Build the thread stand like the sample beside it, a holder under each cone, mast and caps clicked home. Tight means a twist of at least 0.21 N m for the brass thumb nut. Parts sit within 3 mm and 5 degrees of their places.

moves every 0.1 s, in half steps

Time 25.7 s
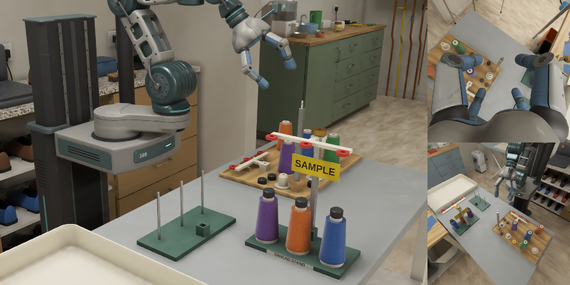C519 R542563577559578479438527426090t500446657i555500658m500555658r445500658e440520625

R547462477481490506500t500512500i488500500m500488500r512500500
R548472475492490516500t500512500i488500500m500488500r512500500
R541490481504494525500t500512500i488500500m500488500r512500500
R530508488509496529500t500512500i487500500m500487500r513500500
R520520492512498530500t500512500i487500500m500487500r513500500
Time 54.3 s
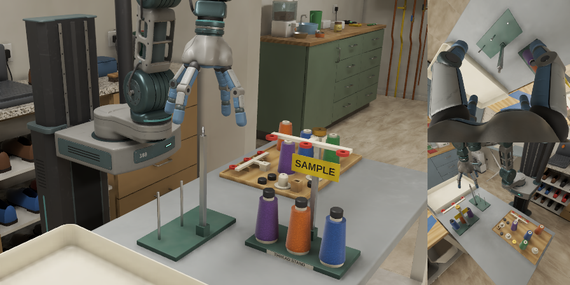C519 R496571507494599486584497446155t500413658i588500658m500587658r412500658e465511575

R503514492474500488500t500511499i490500499m500490499r510500499
R507518492469500486500t500511500i489500500m500490500r511500500
R504516500468500484500t500511500i489500500m500489500r511500500
R496504511469500480500t500512500i488500500m500489500r512500500
R475476538479500477500t500511500i489500500m500489500r511500500
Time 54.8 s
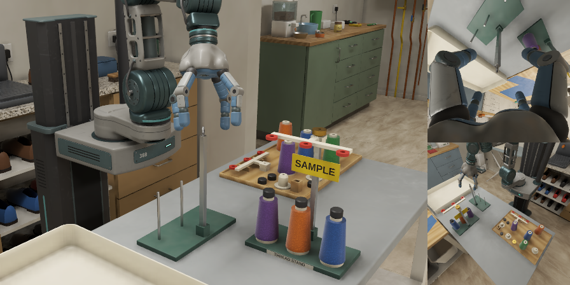C519 R497574506506592461582473450120t500431658i571500658m500571658r429500658e451511590

R459454560492502480500t500512500i489500500m500489500r511500500
R462452550513502488500t500512500i489500500m500489500r512500500
R480464525529502498500t500512500i489500500m500489500r512500500
R500486489536502507500t500512500i488500500m500489500r512500500
R515504469538502514500t500512500i488500500m500488500r512500500
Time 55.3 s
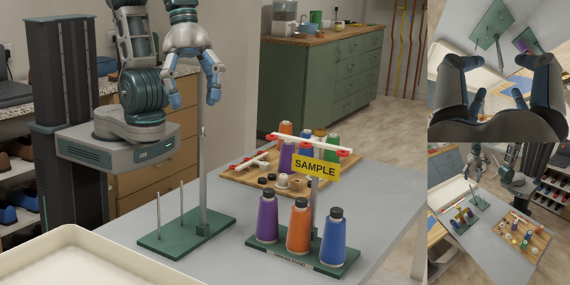C519 R491565515513595471579472445086t500450658i555500658m500555658r446500658e444512594

R523512461537500516500t500512500i488500500m500488500r512500500
R525512462533500514500t500513500i488500500m500487500r512500500
R517510470526502510500t500513500i487500500m500487500r513500500
R512508479521500508500t500511500i487500500m500487500r513500500
R506504485511500504500t500506500i487500500m500487500r512500500
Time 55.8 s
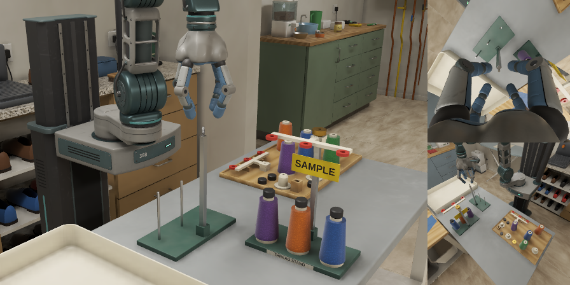C519 R495568507501600498580498440048t500470658i536500658m500537658r464500658e457511570

R503500492506500502500t500503499i495500499m500495499r505500499
Rt500508497i488500496m500488496r512500496
R500500500t500501500i497500500m500497500r503500500
hold
hold
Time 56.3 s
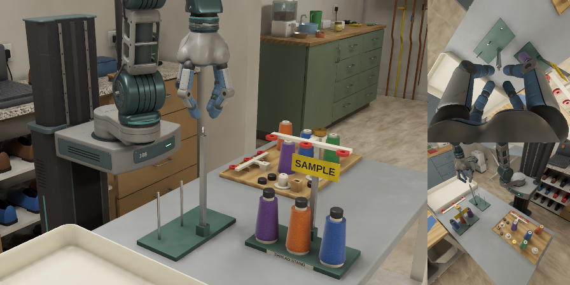C519 R496568506500600500580500440033t500474657i526500657m500527657r474500657e458511567

R499522502
R499546502t500499500
R499566502
R499578502
R500582500
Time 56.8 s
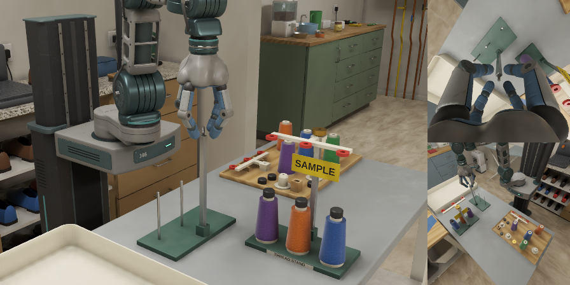C519 R496579507500600500580500440036t500473657i527500658m500528658r473500658e457511568

R500578500
R500564500
R500546500
R500526500
R500512500
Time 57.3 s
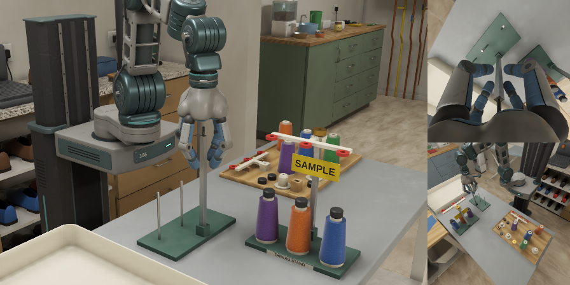C519 R496596507500600500580500440036t500473657i527500658m500528658r473500658e459511565

R500504500
hold
R500500500
hold
Rt500505500i494500500m500494500r506500500
hold
Rt500505500i494500500m500494500r506500500
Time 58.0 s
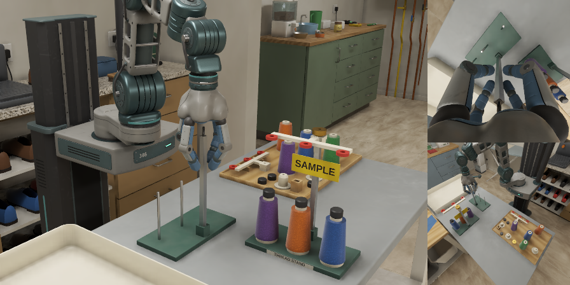C519 R496597507500600500580500440031t500475657i525500658m500525658r475500658e459511565

Rt500505500i494500500m500494500r506500500
Rt500505500i494500500m500494500r506500500
Rt500505500i494500500m500494500r506500500
Rt500505500i494500500m500494500r506500500
Rt500505500i494500500m500494500r506500500
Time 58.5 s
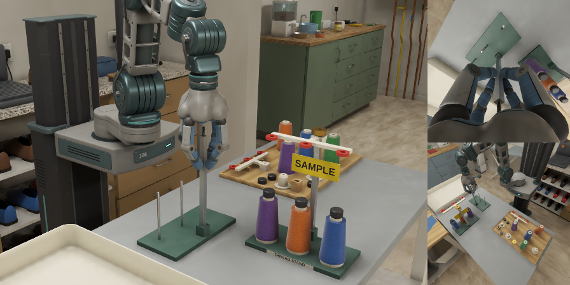C519 R496597507500600500580500440013t500483658i515500658m500516658r485500658e459511565

Rt500505500i494500500m500494500r506500500
Rt500505500i499500499m500499499r501500499
Rt500516490i474500483m500474483r526500483
Rt500530477i454500459m500454459r546500459
Rt500539463i446500436m500445436r554500436
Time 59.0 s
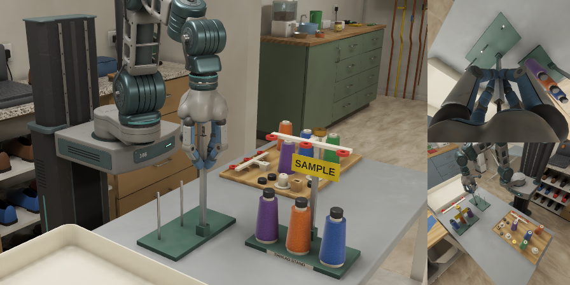C519 R496597507500600500580500440005t500488656i512500657m500512657r488500657e459511565

Rt500538465i447500437m500446437r553500437
Rt500537467i447500438r553500438
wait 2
R500508500
R499516502
R499522502
R500530500
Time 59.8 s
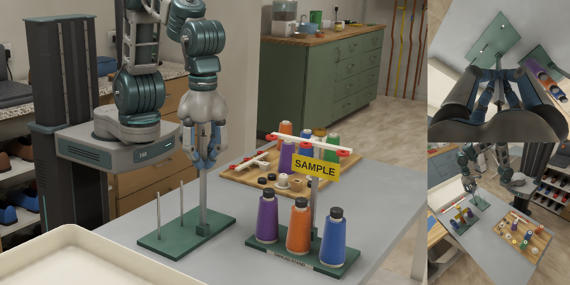C519 R496597507501600499580499440004t500489656i512500657m500512657r488500657e459511565

R500532500
R499532502
hold
R499532502503498503500
hold
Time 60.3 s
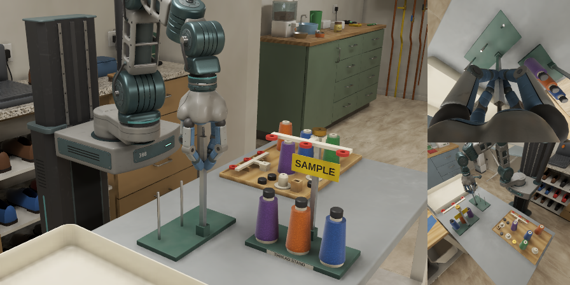C519 R496597506501600499580498441004t500489655i511500657m500512657r488500657e459511565

hold
R499516502
R499502502
R499498502
R499496502
R499494502
hold
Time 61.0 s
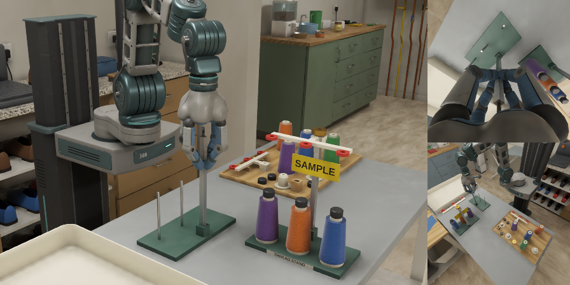C519 R496597506500600500580500440004t500489655i512500657m500512657r488500657e459511565

R499494502500500500500
hold
Rt500530477i455500457m500454457r546500457
Rt500511494i481500489m500481489r519500489
Rt500499500i501500500m500501500r499500500
Rt500497500i503500500m500503500r497500500
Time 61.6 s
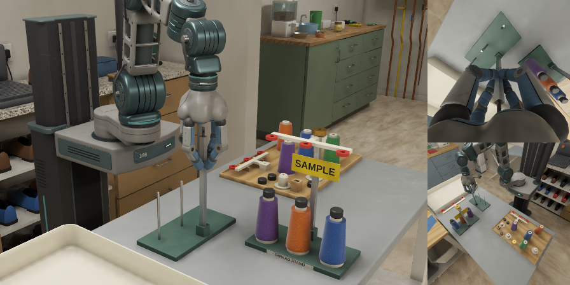C519 R496597506500600500580500440008t500487656i514500658m500514658r486500658e459511566

Rt500496499i505500499m500504499r496500499
Rt500486500i514500499m500513499r487500499
Rt500488501i512500500m500514499r486500499
Rt500492502m500509500r491500500
Ri503500500m500503500
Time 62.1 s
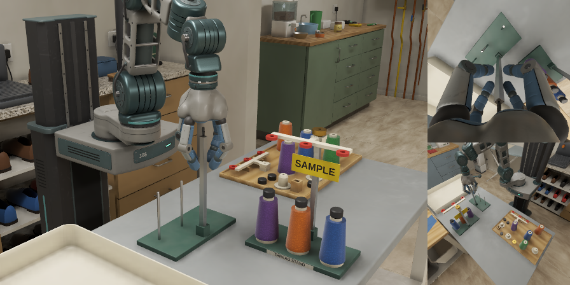C519 R496596507500600500580500441035t500474657i527500657m500528657r473500657e459511566

Rm500499500
Rr501500500
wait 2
R500478500498500499500
R500450500
R500424500496500499500
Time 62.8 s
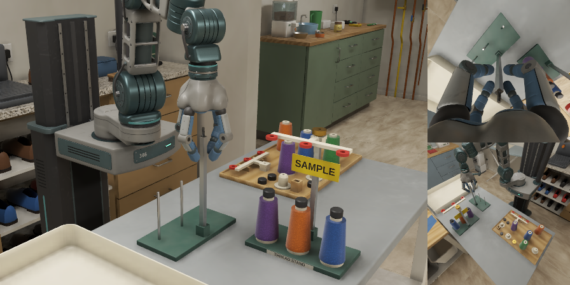C519 R495589507501600499580499440034t500474658i527500657m500526657r474500657e458511567

R502408501495500496500
R503398503493500495500
R505400508492502493500t500494500i506500501m500506501r494500501
R527434520487504484500
R547476534481508476500i505500500m500505500
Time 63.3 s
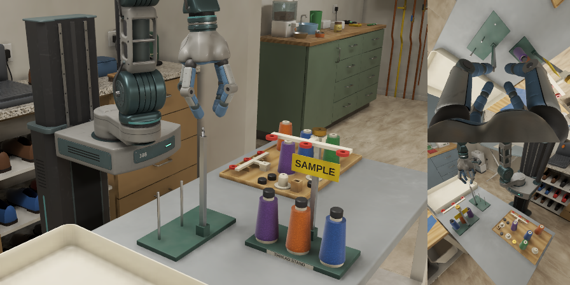C519 R499568509510599489578485439043t500469658i531500658m500531658r469500658e454510574

R560506545481510470500r497500500
R561516548482508468500
R560522545482508468500
R561524548482508468500
R565522549483510466500
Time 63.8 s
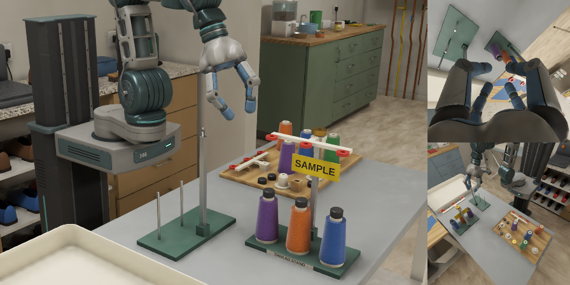C519 R517572521535589471564454439045t500468658i532500657m500532657r467500658e445512592

R569520551486510467500
R578518554494508470500
R585514559502506471500
R589506560512504474500
R589502560518504481500
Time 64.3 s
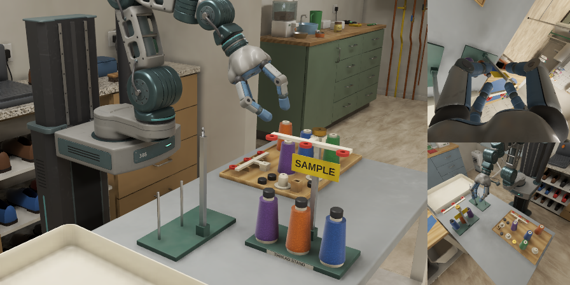C519 R539575536554578468546441434045t500468658i532500657m500532657r467500658e444513598

R587506564523502489500
R583514569525502496500
R573524574525504507500
R565536577522506516500
R556546580519508524500
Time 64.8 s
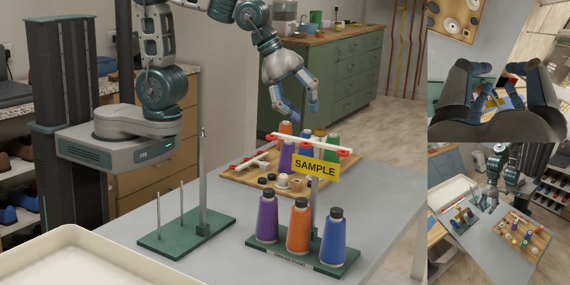C519 R558582556549586483545459421045t500468658i532500657m500532657r467500658e460510595

R547554581517508530500
R542556582515508533500
R542558582514506533500
R542558582514508533500
R541556579514508533500
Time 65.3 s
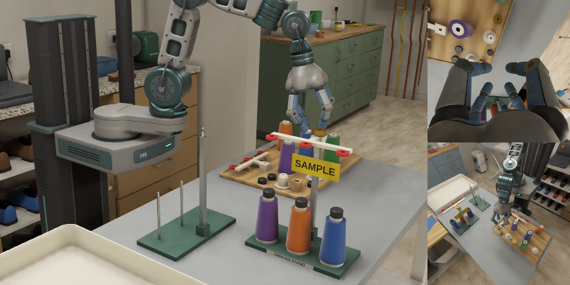C519 R569597578519598493547484413045t500468658i532500657m500532657r467500658e485512596

R540556576514508533500
R537556569511506529500
R525552548508504520500
R514546524505502510500
R504530508
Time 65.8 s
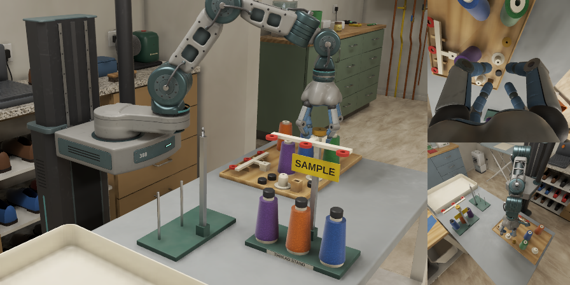C519 R575611591499600500545500411045t500468658i532500657m500532657r467500658e507521599

R501514503
R500504500
hold
hold
hold
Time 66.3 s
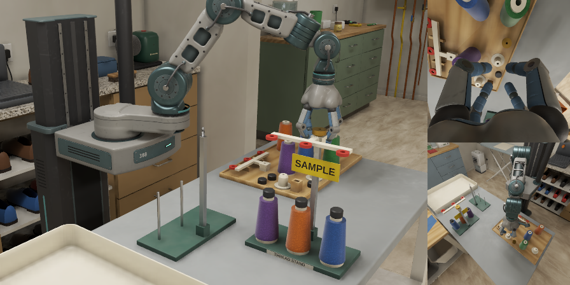C519 R575612591500600500545500411045t500468658i532500657m500532657r467500658e508522599

R498518499
R498540499
R497562501
R497570501
R497566501
